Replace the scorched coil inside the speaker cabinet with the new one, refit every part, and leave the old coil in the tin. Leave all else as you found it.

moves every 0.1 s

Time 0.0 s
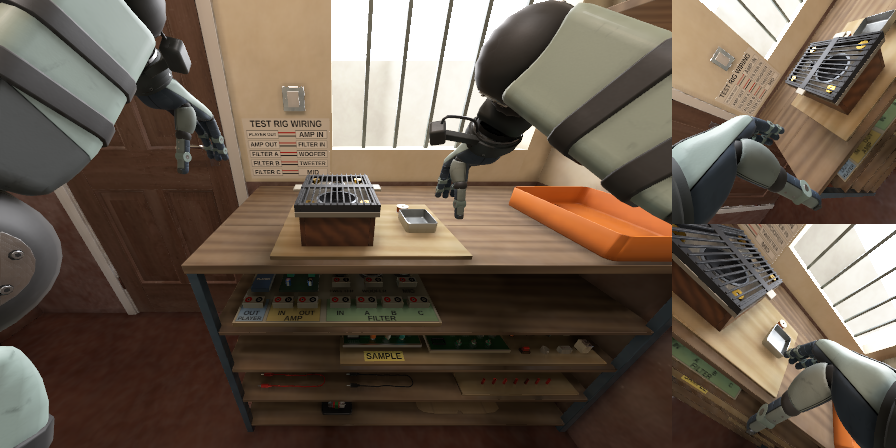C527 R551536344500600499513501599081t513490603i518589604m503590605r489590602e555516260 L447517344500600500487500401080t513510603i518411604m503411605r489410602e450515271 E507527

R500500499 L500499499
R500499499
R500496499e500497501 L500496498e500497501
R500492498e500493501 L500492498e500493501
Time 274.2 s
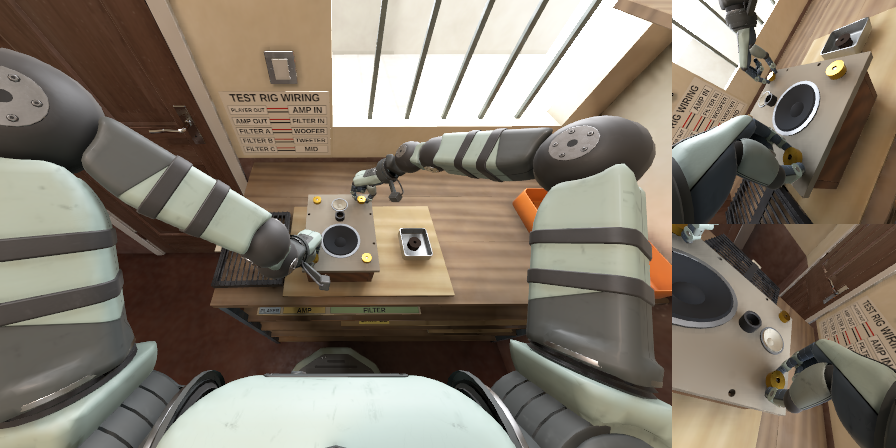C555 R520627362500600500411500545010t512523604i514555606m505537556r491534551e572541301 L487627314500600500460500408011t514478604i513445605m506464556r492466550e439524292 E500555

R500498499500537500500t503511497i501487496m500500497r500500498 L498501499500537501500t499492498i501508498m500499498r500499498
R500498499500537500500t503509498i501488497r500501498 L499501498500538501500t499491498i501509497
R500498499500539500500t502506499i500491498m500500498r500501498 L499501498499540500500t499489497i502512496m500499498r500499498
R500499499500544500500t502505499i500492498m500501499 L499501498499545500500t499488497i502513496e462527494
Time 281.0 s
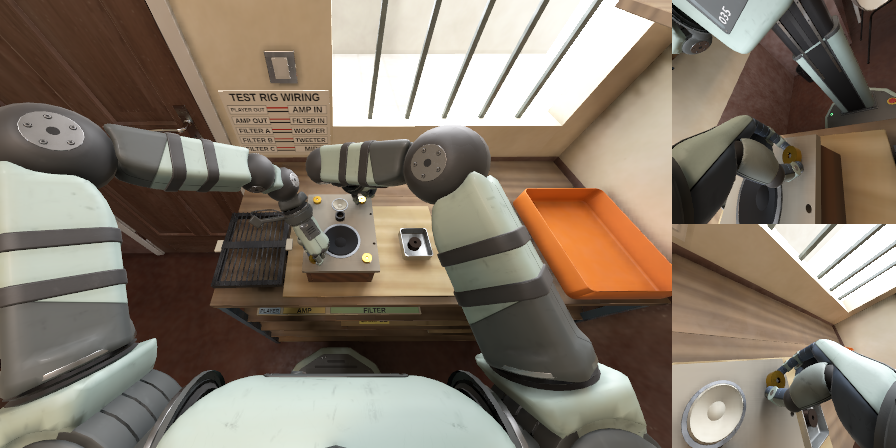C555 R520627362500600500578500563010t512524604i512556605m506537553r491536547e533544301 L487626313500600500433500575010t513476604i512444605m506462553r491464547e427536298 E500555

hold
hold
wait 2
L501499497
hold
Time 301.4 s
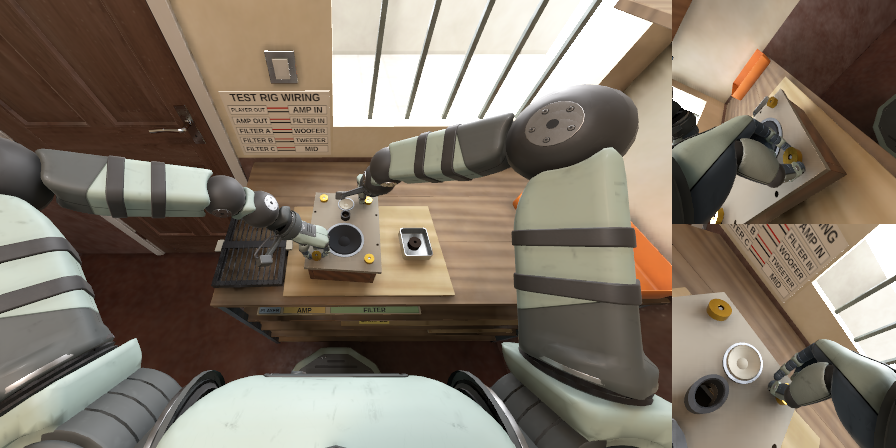C555 R520627362500600500506500600000t513530604i514549604m506536562r492534555e555533299 L489626315500600499400500502010t514477605i512444606m506463557r492466551e411540293 E500555

R501500499500551500500i499503501m500500501 L501499499500551499500t497493498i501509497
R501500499500551500500 L502499500500551499500t497492498i502511497r500499498
R501500498500548500500 L502499499500548499500t497494498i502508497m500499499
R500499497500531500500 L502498499500531499500t496493498i502509498r500499499
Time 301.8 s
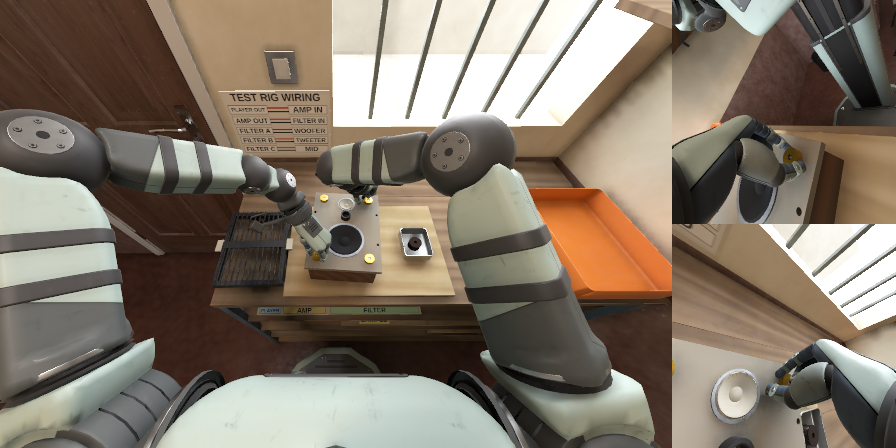C555 R520627362500600500572500570005t513527604i513552605m506536562r492534556e535542301 L489626315500600499427501568010t515477605i513445605m506463554r492465548e427537299 E500555

R501499498 Lt495491497i501510497r500499499
Lt497491498m500500499
Lt498489497i502511497
Rt500498500i500503500 Lt498491498i501509498
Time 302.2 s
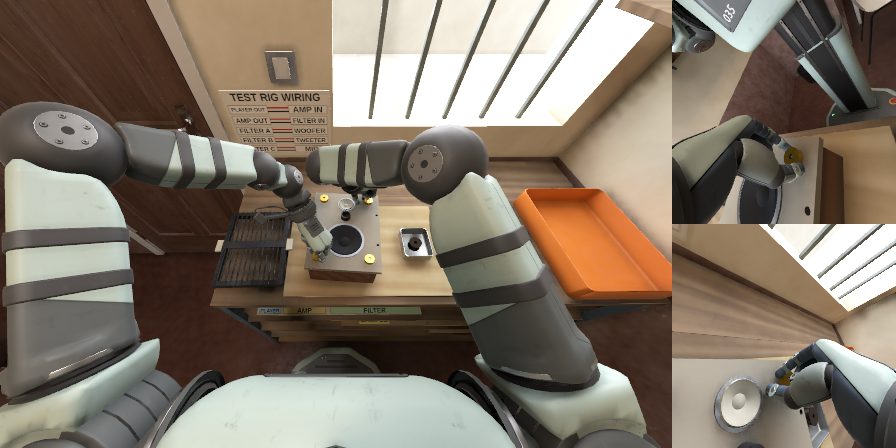C555 R520627362500600500578500563005t513527604i513551605m506536562r492534556e532544301 L489626315500600499434501575011t513477604i513445605m506463553r492464547e430537299 E500555

R502499498500499500500t500494500i500507500 L501499498500499501500t500497499i501503499
R502499498500497500500t500491500i500512500 L500499498500497501500t500501500i500499500m500500501
R502499499501496500500t500490500i499517500 L500499498500496500500
R501499499501496500500t500492500i499515500 L500499499500497500500t500501500i500499500
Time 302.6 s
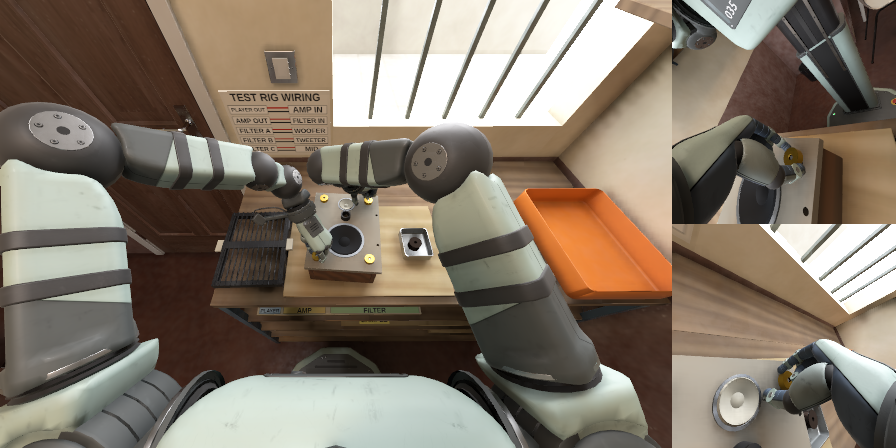C555 R520627362500600500576500565018t513519604i513562605m506536562r492534556e533543301 L489626315500600499431501572013t513479605i512444605m506463554r492464547e429537299 E500555

R500500499500497500500i499506500 L500500499500497500500t500501500i500499500
R500500499500494500500i500498500 L500500499501494500500t500502500i500498500e492505500
R501500499500481500500i500496500 L500500499501481501500
R501500498500467500500i500496500 L500500499500467501500t500501500i500498500m500500502r500501502
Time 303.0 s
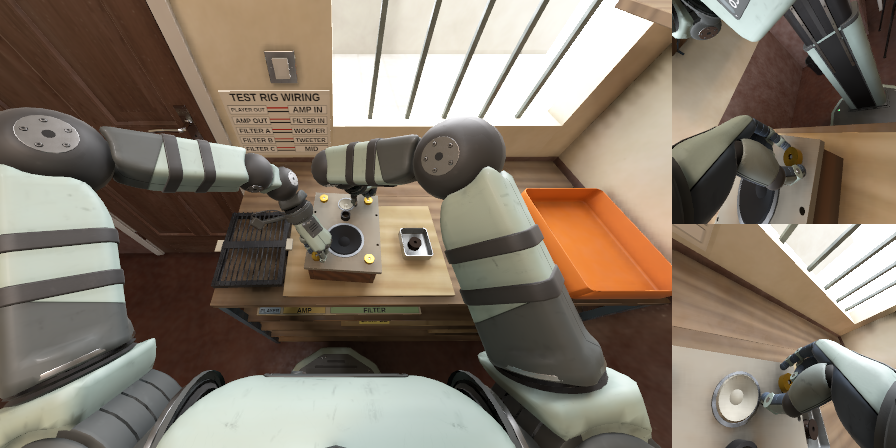C555 R520627362500600500566499575025t513514604i513566605m506536562r492534556e537540300 L489626315500600500422500562016t513481605i512442605m506463554r492464547e424538298 E500555

R501500498500457500500 L500500498500457501500m500501504r500501504
R501498498500452500500 L501500498500452501500r500501504
R501498498500450500500e552491497 L501500499501450500500m500500503e473506487
R501499499501450501500 L501500500501450501500m499500503r500501503
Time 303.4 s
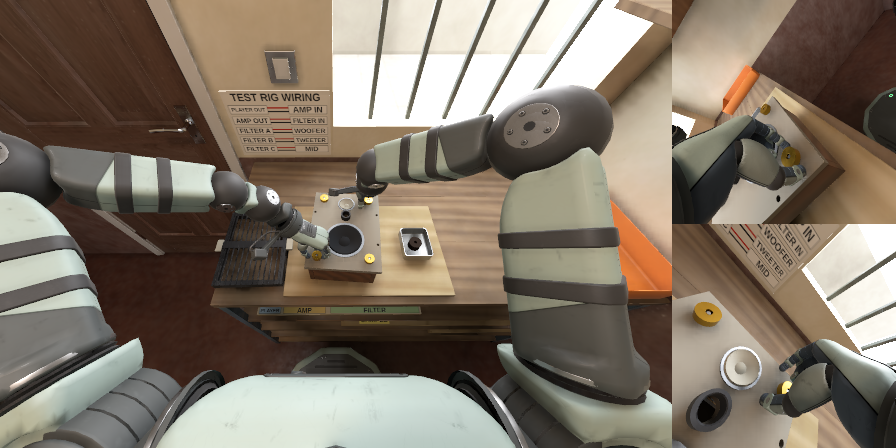C555 R520627361501600500504500600024t513514604i512564605m506536562r492534556e555533299 L489626315500600499400500499016t513481605i512441605m506464558r492466552e411540293 E500555

R502500500501450501500 L501499500501449501500m499500503r500501503
R502499500501452500500 L501499500501452501500
R502499500501469500500 L501499500501470500500r500500501
hold
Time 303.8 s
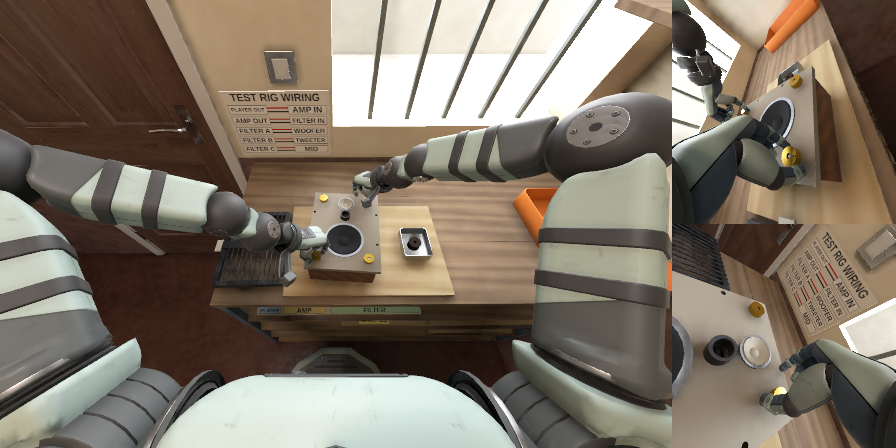C555 R519627362500600501444499583024t513514604i512564605m506536562r492534556e569534298 L489626315499600499419499441016t513481605i513440605m505464561r492466554e412536292 E500555

L499499500500498499500t499500500m500500501
Lr500500501
hold
hold
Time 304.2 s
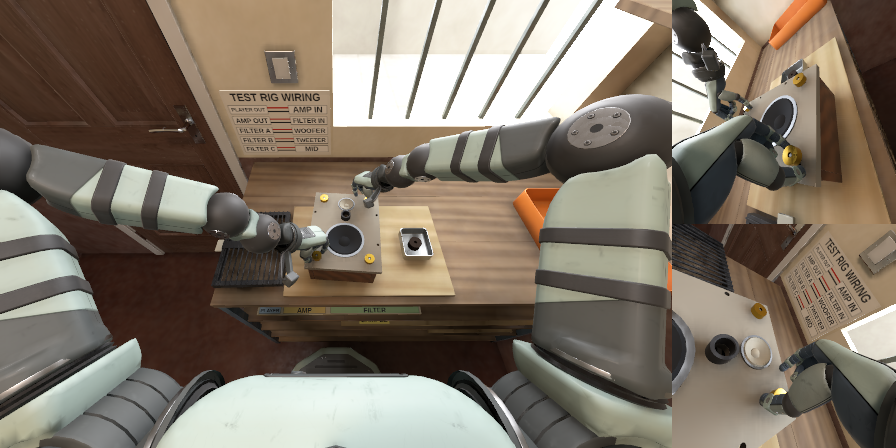C555 R520627362500600501443499582024t513514604i512564605m506536562r492534556e570535298 L489626315500600499421500439016t512481605i513440605m505464561r492466555e413536292 E500555

hold
hold
R501499498
hold
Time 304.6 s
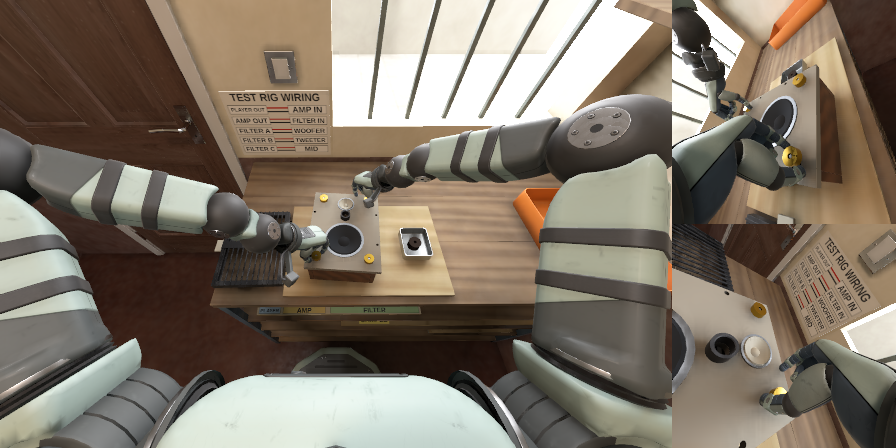C555 R520627362499600501443499582024t513514604i512564605m506536562r492534556e570535298 L489626315500600499421500439016t512481605i513440605m505464561r492466555e413536292 E500555

hold
hold
R500500499499501500500t500503500i500497500 L500499498500501500500t500496500i500504500
R500500500499502499500t500507500i500494500 L501499498500503500500t500495500i500506500
R499499500500502500500t500510500i500491500 Lt500495500i500506500
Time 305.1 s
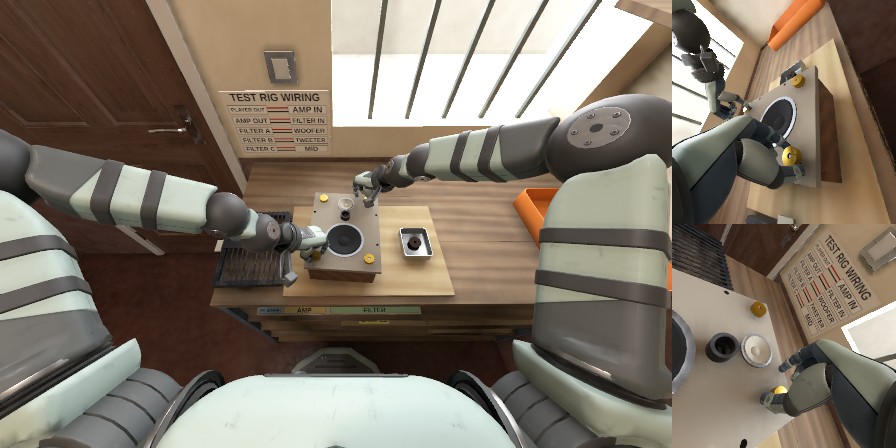C555 R520627362500600500444500583020t513516604i512562605m506536562r492534556e569534298 L489626315500600499419500441012t512478605i512442606m505464561r492466555e412536292 E500555

Ri501490500 L500500499t500495500i500500499
R500499499500502500500t500504499i501496499m500500499r500500499 L500500499500501501500t500497499i501506498
R501499499500503500500t499509498i501492498m500500498r500500498 L500500499500503501500t501492498i502512497m500500499r500500498
R500499499500506500500t500514496i502488496m500500497r500500497 L500499499500506500500t501487496i502517496m500500497
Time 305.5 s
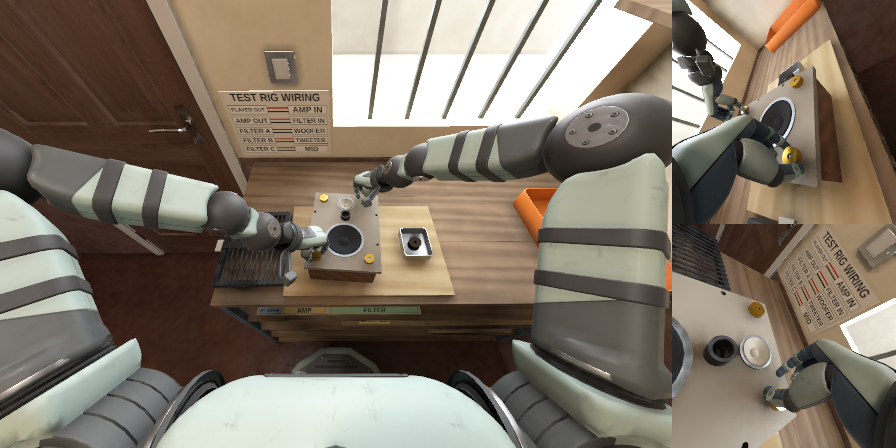C555 R520627362500600500447500585008t514524604i513552604m506537562r492534555e569534298 L489626315499600499418499443010t513477605i513443605m505464561r492466555e413536292 E500555

R500499499500510500500 L500500499500510499500r500500497e491509500
R499499499500519500500t500510497m500500497r500500498 L499500499500519500500t500491497i501511497m500500497
R499500499500530500500t499505499i500497500m500500497r500500498 L499499499500530500500t499495498i501507498m500500497r500500498
R499500499500540500500t499497501i499504502r500500498 L500500499500540499500t498494498r500500498
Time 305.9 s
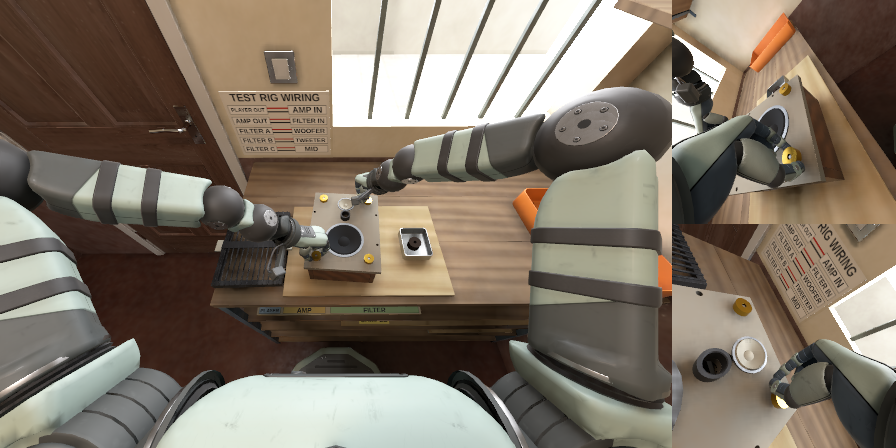C555 R520627362500600500473500596000t514534602i515544602m506537558r492534552e563533298 L489626315499600499405499468010t514477604i512444605m505464557r492466552e409539292 E500555

R499499499500547500500t498492503i498509503m499500505r500500504 L500499499500547499500t497495499m500500497r500500498
R500499499500550500500t499493503i499507503 L500499499500551499500r500499498
R501500499500551500500m500500504 L501499499500551499500t497494499i501508498m500499499e531500517
R501500499500551500500 L501499500499551500500t498492498i502510498m500499499r500499498
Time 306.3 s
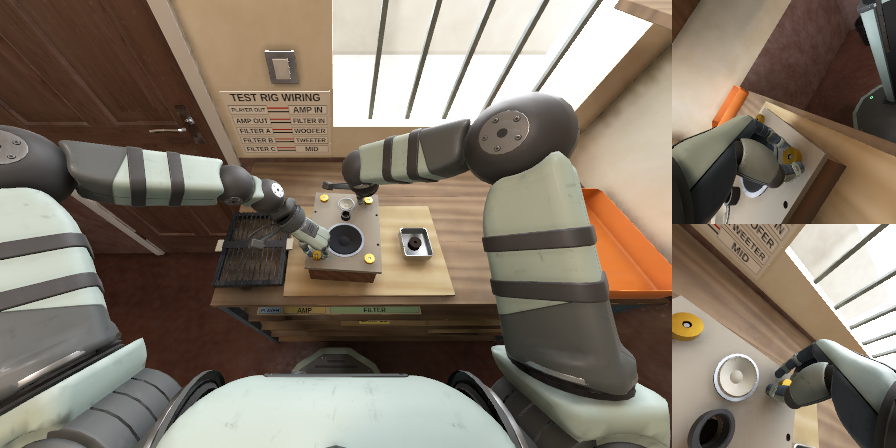C555 R520627362500600500542500591005t512527605i513552606m505536562r492534555e545536300 L489626315500600500407500537010t513477604i512444605m505463555r492466549e417540296 E500555

R501500498500548500500 L501498499499548500500m500499499
R501500498500530500500 L502498499500530499500t498490497i502511497m500499499r500499498
R501500498500512500500 L502499499500512500500t497489497i502513496
Lm500500499r500499499
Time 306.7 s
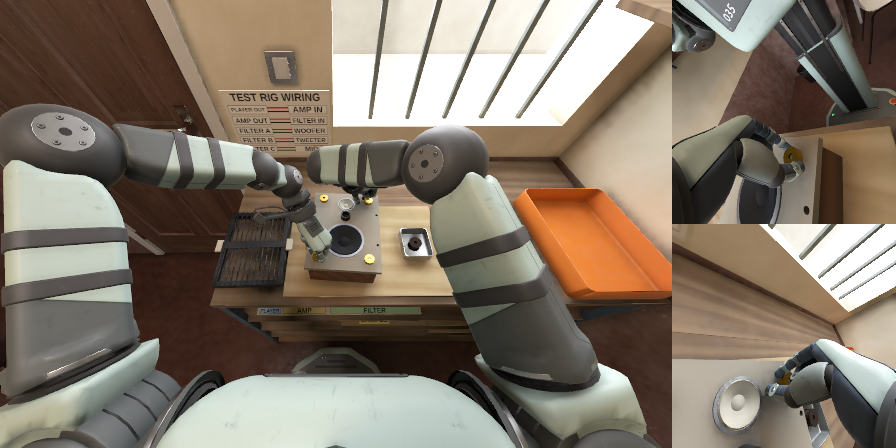C555 R520627362500600500578500562005t513526605i513551606m505536562r492534556e532544301 L489626315500600499434501575010t515476604i513445605m505462554r492464547e430537299 E500555

Ri499500499 Lt497488497i502514496
R501498498 L501499498t497487496
R500495497t500497499i499504499
R499491496t500493500i499509500
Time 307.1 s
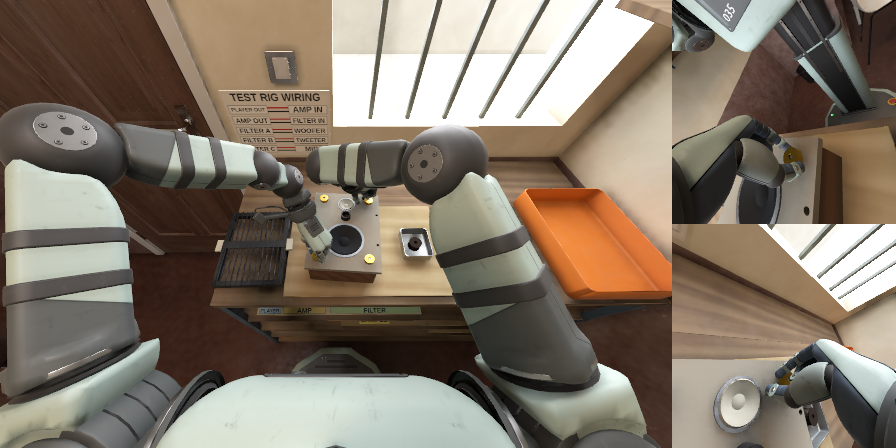C555 R520626361500600500578500563005t513526605i513551605m505536562r492534556e532543300 L489626315499600499433500575010t514476604i513445605m505462553r492464547e430537299 E500555

R498488496t500490500i499514500
R500487497t500489500i499517499
R504489499500496500500t500491500i500512500
R507492502500492500500i500503501
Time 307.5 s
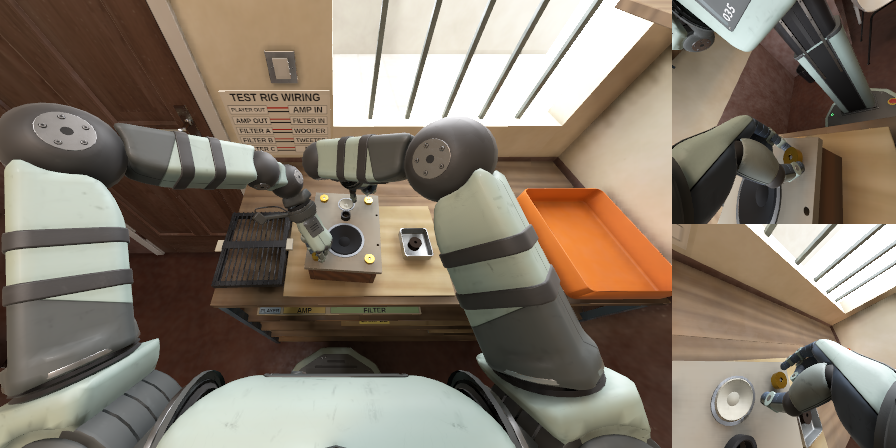C555 R519622361500600500577500564026t512514605i512569604m505536562r492534556e533540299 L489626315500600499433500575010t514477604i512445605m505462553r492464547e430537300 E500555

R507496501500488500500i500498501
R504498500500485500500
R502499498500483500500
R502499498500482501500
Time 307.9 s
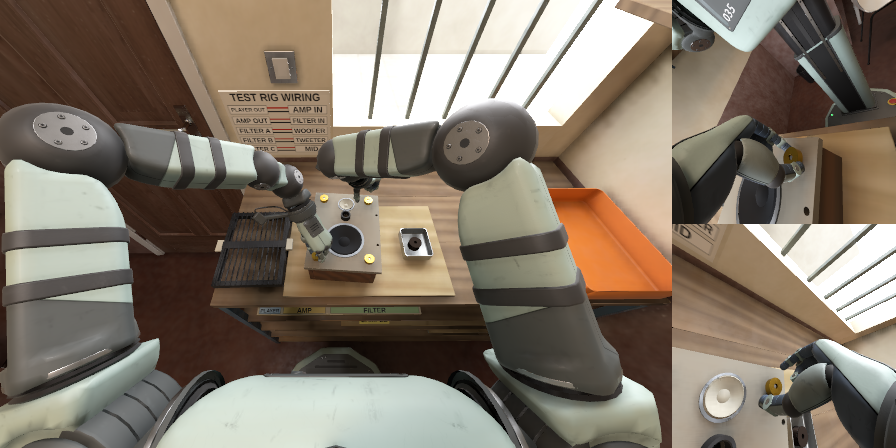C555 R521621362501600500562500579028t512512605i512567605m505536562r492534556e539535299 L489626315499600499433500575010t514477604i513445605m505462553r492464547e430537300 E500555

R503499498500482501500
R503499499501482500500 Lt497486496
R503499499501482500500e521496500
R503499499500482500500
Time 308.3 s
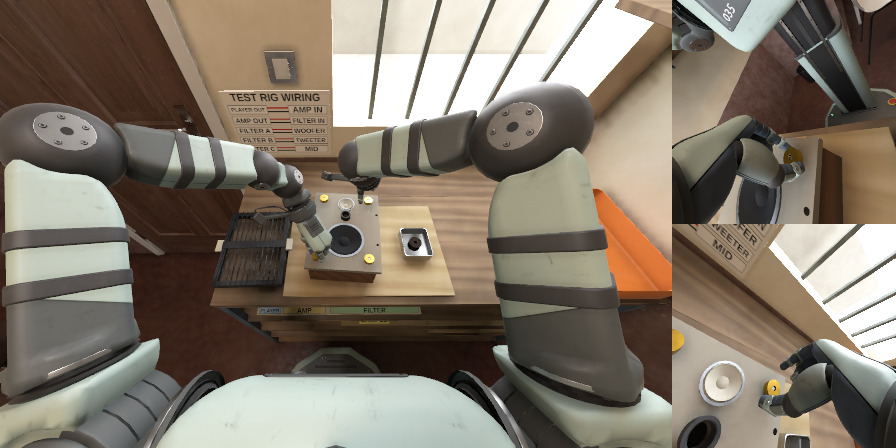C555 R522621362500600501538499592028t512512605i512567605m505536562r492534556e548531298 L489626315499600499433500575010t514477604i513445605m505462553r492464547e430537300 E500555

R504499499500483500500
R504499498500483500500
R503499498500483500500 Lt496487496
R503499499500482500500
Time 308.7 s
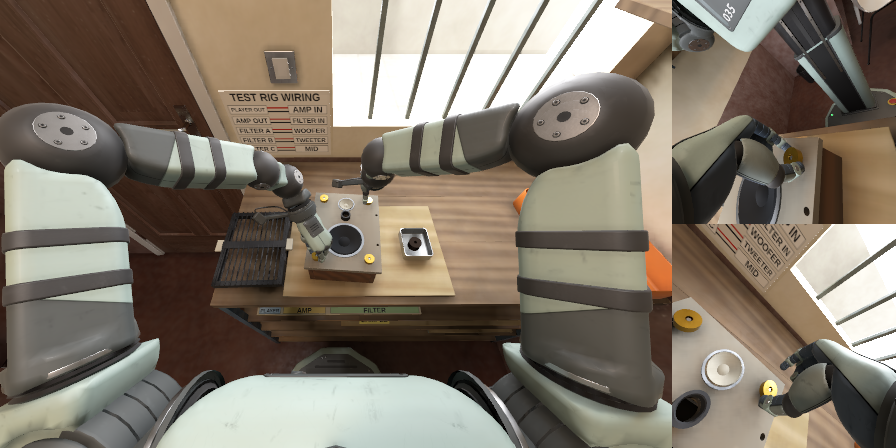C555 R523620361500600500513500599028t512512605i512567605m505536562r492534556e556529297 L489626315499600499433500575010t514477604i513445605m505462553r492464547e430537300 E500555

R503499499500482500500
R503499499500482501500
R503500498500483501500
R503500499500483500500
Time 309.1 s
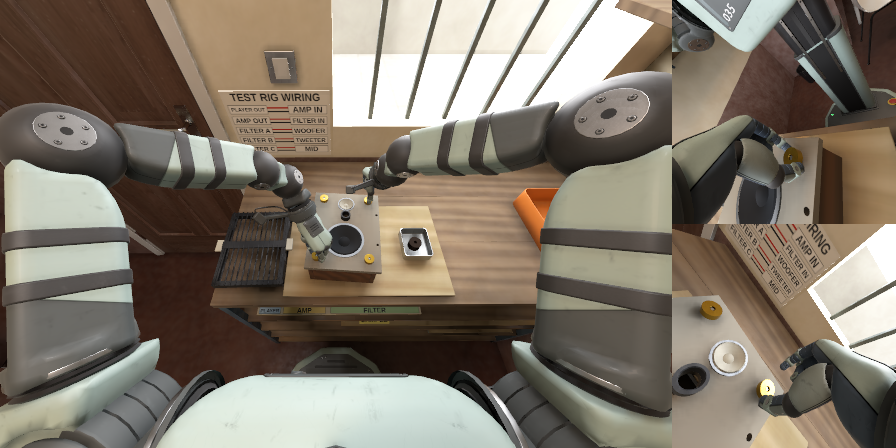C555 R523621361500600500487500599028t512512605i512567605m505536562r492534556e565529295 L489626315499600499433500575010t513477604i513445605m505462553r492464547e430537300 E500555

R503499499501483500500
R503499499501482500500
R504499498500482500500
R504499499500483500500
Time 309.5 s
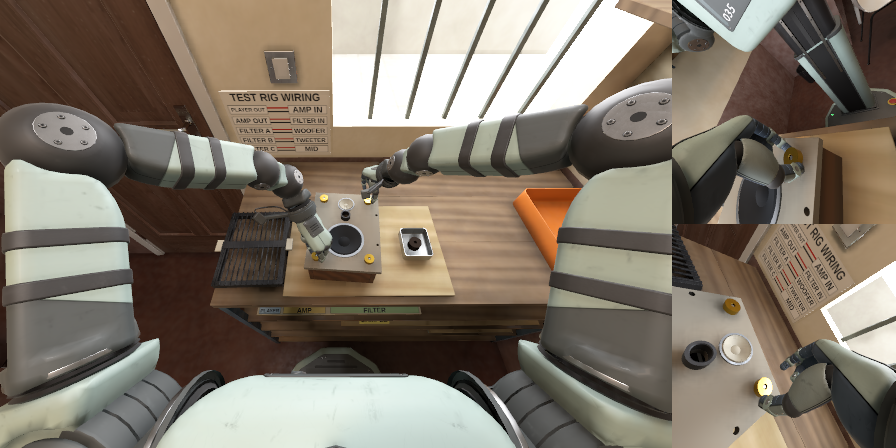C555 R525621361500600500461500592028t512512605i512567605m505536562r492534556e571530294 L489626315499600499433500575010t513477604i513445605m505463553r492464547e430537300 E500555

R503499499500483500500
R502500499500485500500e511508502
R501500498500491500500
hold
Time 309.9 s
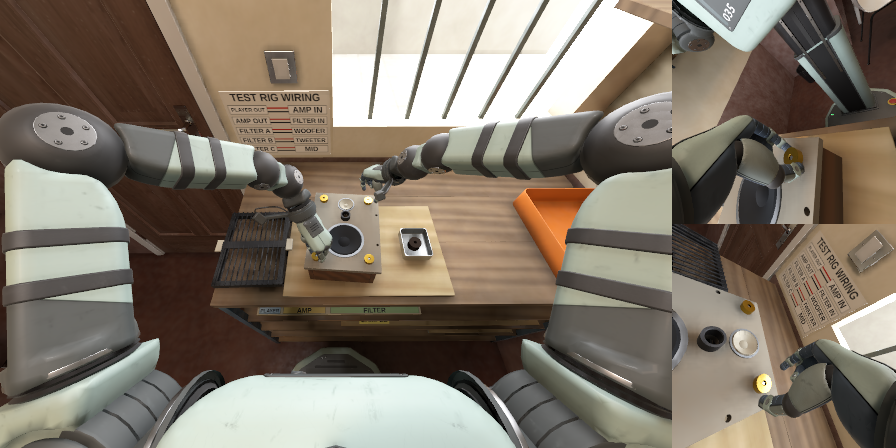C555 R525621361500600500443500582028t512512605i512567605m505536562r492534556e575532294 L489626315499600499433500575010t513477604i513446605m505463553r492464547e430537300 E500555

R501499499500499500500
hold
hold
R499505497t500502500i500498500
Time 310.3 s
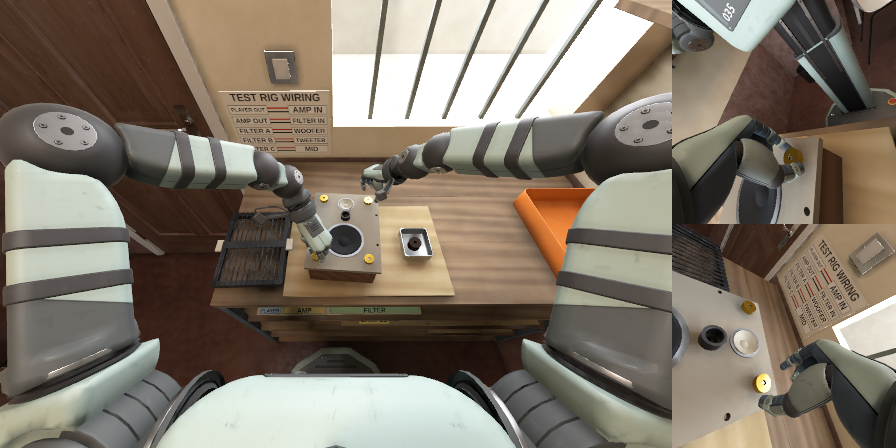C555 R525621361500600500443500582028t512512605i512567605m505536562r492534556e576532294 L489626315499600499433500575010t513477604i513446605m505463553r492464547e430537300 E500555

R499511497t500506500i500494500
R499514497t500509500i500491500
R500512498t500511500i501490500
R500508498t500510500i500494500
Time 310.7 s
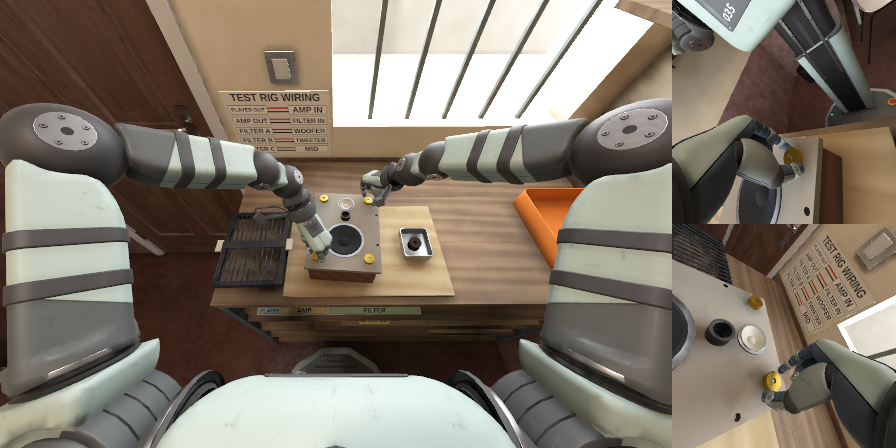C555 R525626361500600500443500582015t513520605i512559606m506536562r492534556e575535296 L489626315499600499433500575010t513477604i513446605m505463553r492464547e430537300 E500555

R500504498500501500500t500504500i500494500
R500501499500503500500t500501499i500497499
R500500499500506500500t501506498i501491498m500500499r500500499
R500500498500508500500t501512496i502487496m500500497r500500497
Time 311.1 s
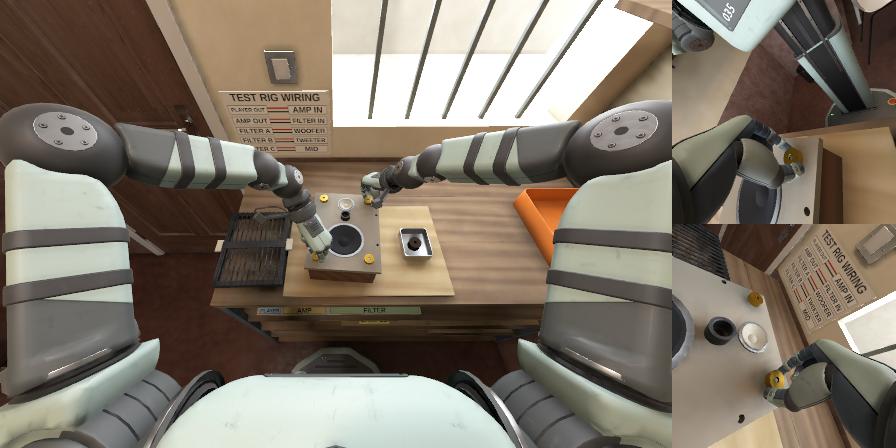C555 R525627361500600500447500585011t512523605i512556605m506536562r492534555e575535297 L489626315499600499433500575010t513477604i513446605m505463553r492464547e430537300 E500555

R500499498500510500500t502514496i502486496
R500499498500519500500t503514496i503485496m500500497
R500499498500530500500m500500497r500500498
R499499498500540500500r500500498
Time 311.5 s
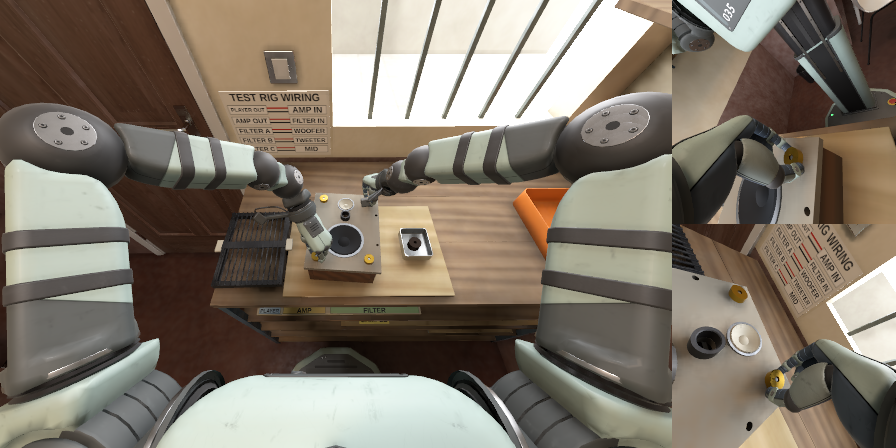C555 R525627361500600500472500596010t511524604i514555606m506537558r492534552e569533297 L489626315499600499433500575010t513477604i513446605m505463553r492464547e429537300 E500555

R499500498500547500500m500500497r500500498
R499500499500551500500
R500500499500552500500t505514496m500500497r500500498 Lt496486496
R501500499500552500500
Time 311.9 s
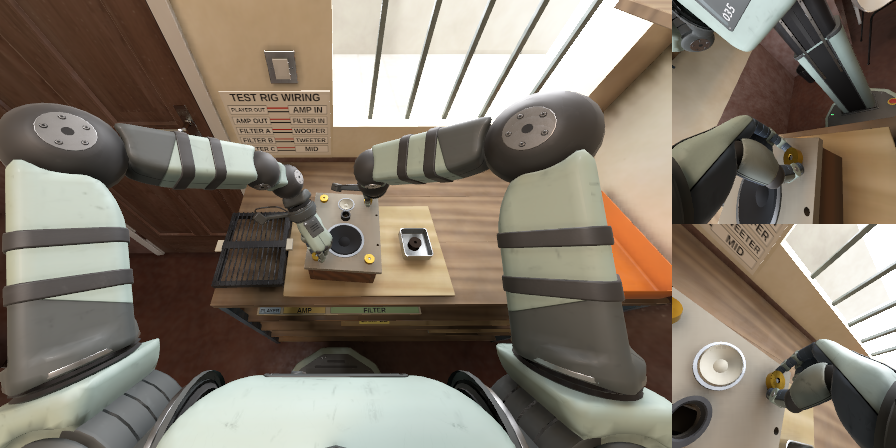C555 R525627361500600500541500591009t509524604i515555606m506537555r492534550e550535300 L489626315499600499433500575010t512477604i513446605m505463553r492464547e430537300 E500555

R501500498500549500500
R500499498500531500500t509514496i500487495m500501499r500501498
hold
R499499499500502500500
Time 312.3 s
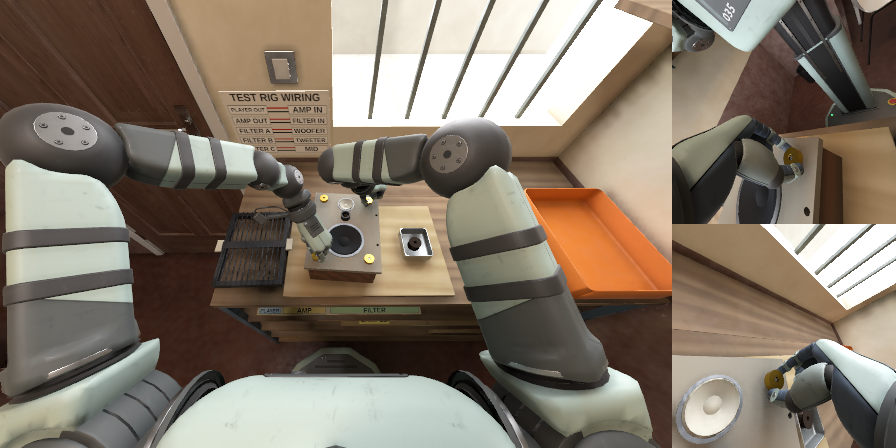C555 R525627361500600500578500563009t508524604i513554605m506537553r492535548e538542302 L489626315499600499433500575010t512477604i513446605m505463553r492464547e430537300 E500555

R501499499t511514496i501487496r500501499
hold
hold
hold
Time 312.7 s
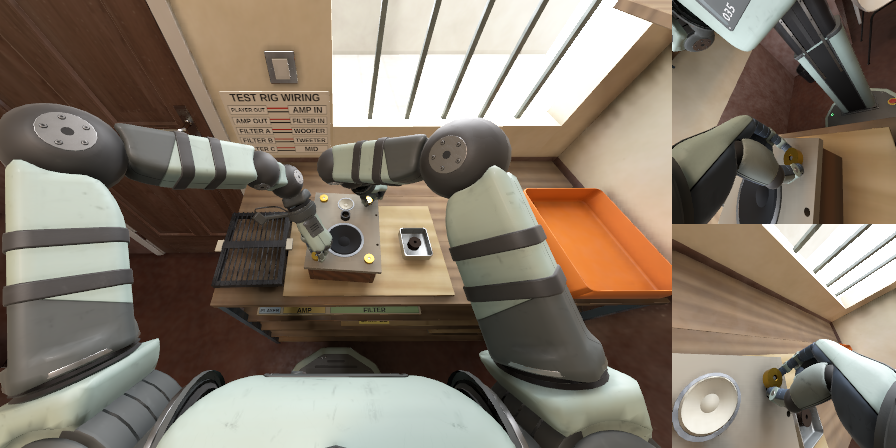C555 R526627360501600500579500562008t510525604i513553605m506537553r492536547e537542302 L489626315499600499433500575011t512478604i513446605m505463553r492464547e430537300 E500555

hold
hold
R498499501e503505503
Re508510506
Re511513507
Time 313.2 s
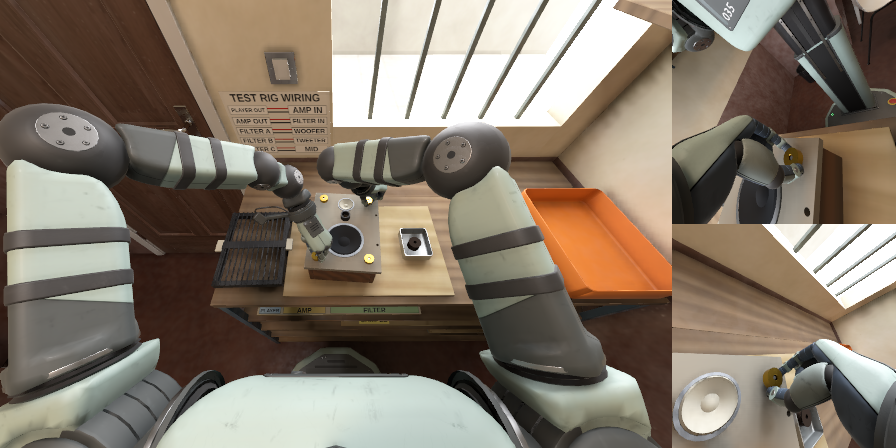C555 R526627360501600500578500562008t511525604i513554605m506537553r492536547e539544303 L489626315499600499433500575011t512478604i513446605m505463553r492464547e430537300 E500555

Rt509512497i502489497e511515507 Lt498486496
R499499501t504506499i500495499 Lt499493498i501506498
Rt499500500i500500499 Lt500501500i500499500
R499498501t500499500i500501500 L500498499
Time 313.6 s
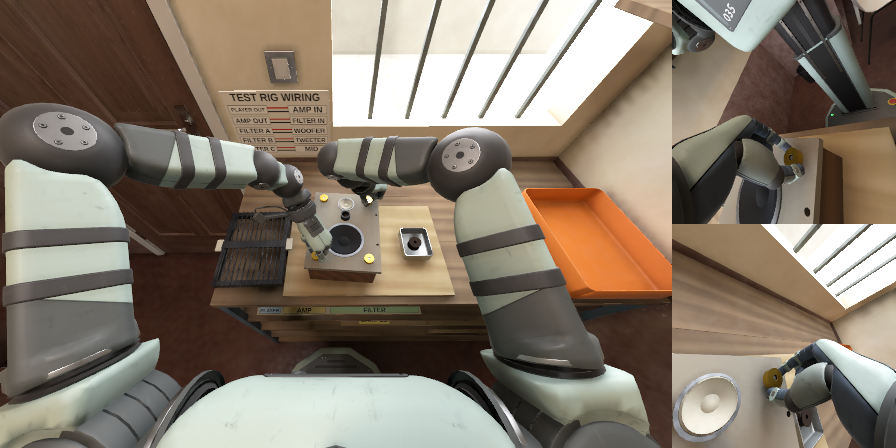C555 R526627360500600500578500562010t509524604i513555605m506537553r492536547e542547305 L489626315499600499433500575013t512479605i512445605m505463553r492464547e430537300 E500555

R499497501e495496498 L500497499
R496491499500494500500t502499500i500501500e497488495 L500493499500492500500t499500500i500499500
R491483496501486500500t502499500e500476490 L499489499500479501500t499501500i500499500
R484481492500482501500t501496500i500504500m500500501r500500501e500471486 L493486500500467501500t500505500i500494500m500500501r500500501
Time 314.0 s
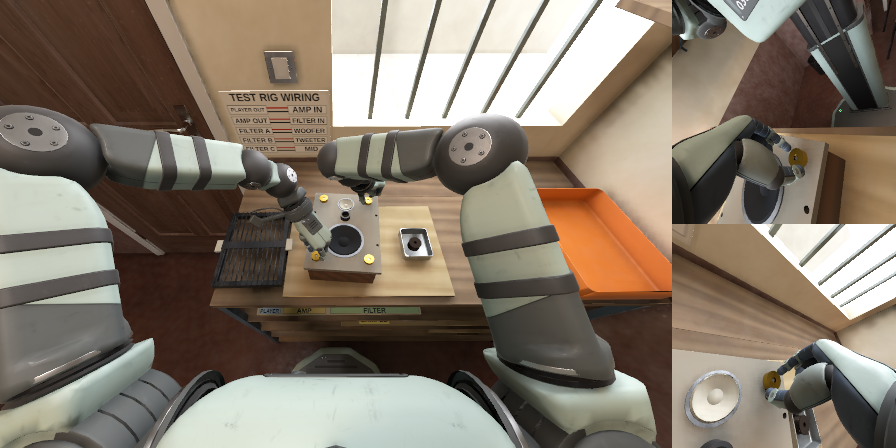C555 R523623359500600500570500572013t511522604i512557605m506537553r492536547e541541302 L489623315499600499420500560014t512480605i512443606m505463553r492464547e425537297 E500555

R478485488500481500500t501491500i500508500m500499504r500499504e497477488 L487486501501458501500t500508500i500491500m500501505r500501504
R470491486500481500500t501489500i500511500m500500505r500499504 L477490504501454500500t501510500i500490500m500502506r500502505
R465496485500482500500t501488500i500511500m500500505r500499505 L467496508500455500500t501511500i500490500m500501506r500502506
R462499484500483500500t501488500i500511500m500500505r500499504 L456500511500458501500t501511500i500489500m500500505
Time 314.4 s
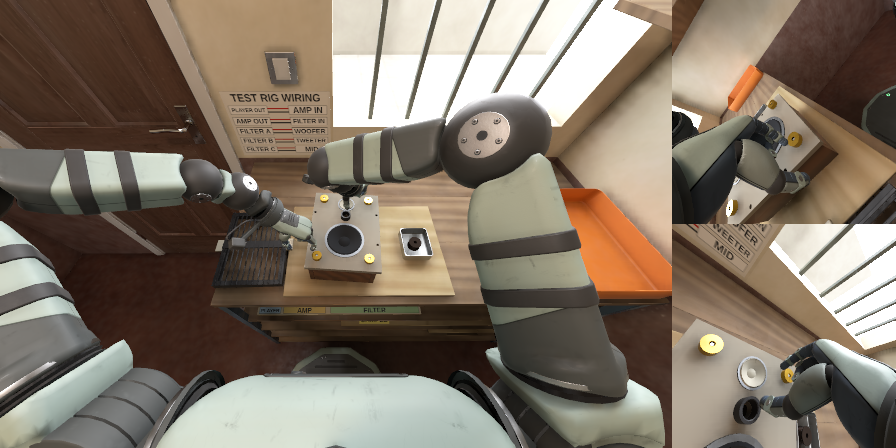C555 R510620354501600500548500588031t512510604i512570605m506537559r492534552e540534298 L478620319500600499400500499031t512492605i512431606m505464559r492466553e405538287 E500555

R461499483500485500500r500499504e487502497 L449500513500461501500r500500503
R460499483500486501500m500500503e486504498 L445499513500462501500t500504500
R460500482500487501500 L444499513500462501500r500500501
R461499482500487500500 L444499513501462501500
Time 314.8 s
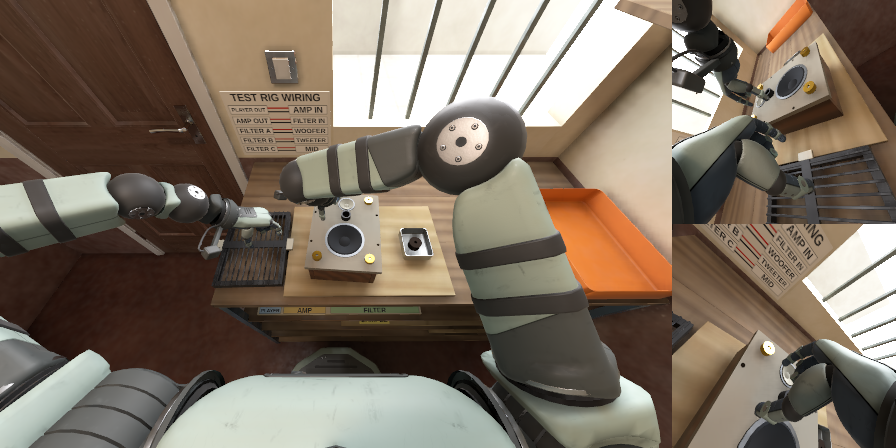C555 R493620347500600500529500596040t512503604i512575605m506537562r492534555e533534296 L454620325500600499417500445040t513497605i512424606m505464562r492466555e389542271 E500555

R461499482500486500500 L444500514501462502500e477518469
R461500483500486501500 L444500514500462502500
R462501484500486501500e485510499 L444500515500462501500
R466506485500488500500e488518505 L448499514500461501500
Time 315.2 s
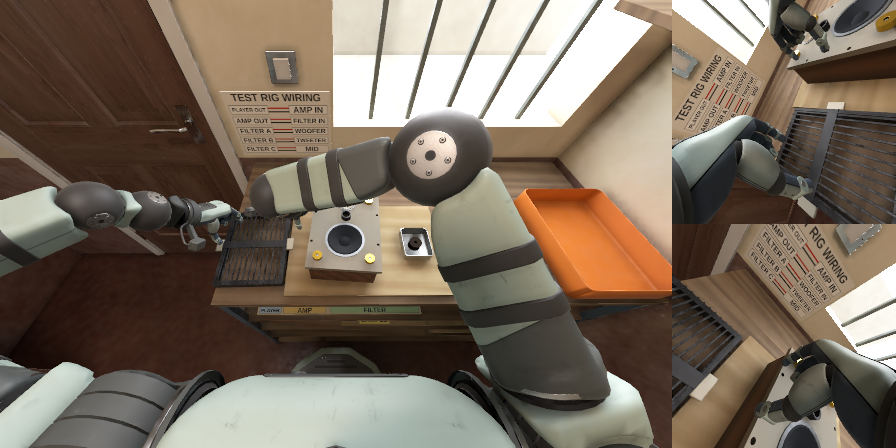C555 R476620341500600500509500600040t512503604i512575605m506537562r492534555e526535294 L430620332501600499460500408040t513497605i512424606m505464562r492466555e380550259 E500555

R472513487500490500500e489525509 L453500512500459502500
R481520490500493500500e491528510 L461506510500467502500
R489525493500496500500e492529509 L468516508500480502500
R494528496e494530509 L477528505500491501500
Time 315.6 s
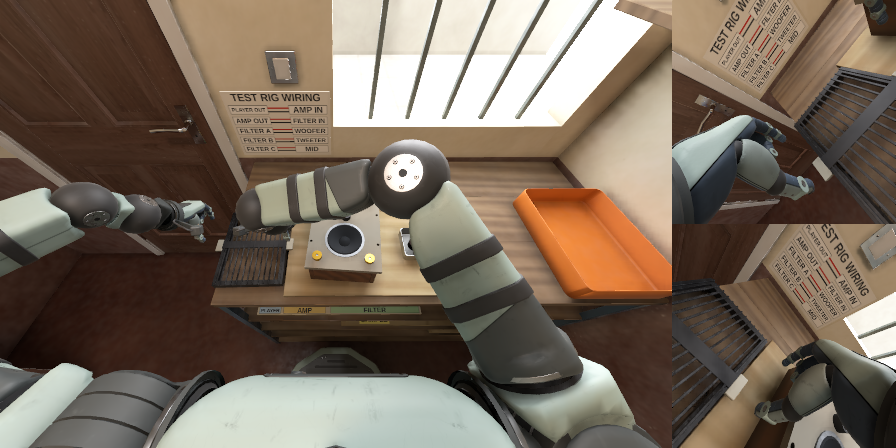C555 R468630337501600500500500600040t512503604i512575605m506537562r492534555e522546298 L413625337500600499500499400040t513497605i512424606m505464562r492466555e379551257 E500555

R497529498e495527507 L488538501
R499528498 L496540498
R501525498 L500535498
R502517499e499516503 L502522498
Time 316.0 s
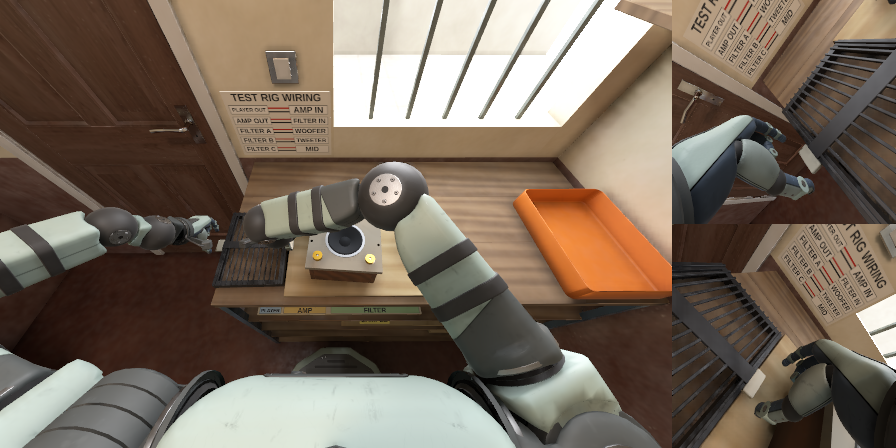C555 R467641337501600500500500600040t512503604i512575605m506537562r492534555e520556300 L412641337500600499500499400040t513497605i512424606m505464562r492466555e379557260 E500555

L502509498
R502500499
hold
hold
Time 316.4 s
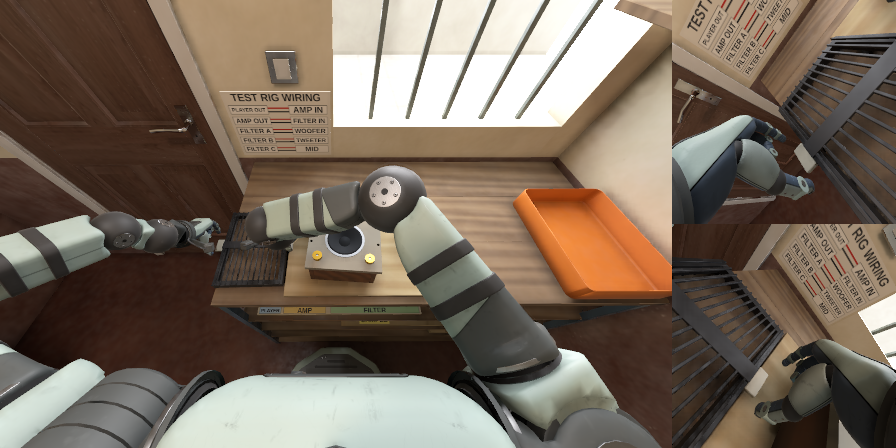C555 R467642337500600500500500600040t512503604i512575605m506537562r492534555e520558301 L412642337500600499500499400040t513497605i512424606m505464562r492466555e379558261 E500555

hold
L501499500
R502499500 L502498501
hold
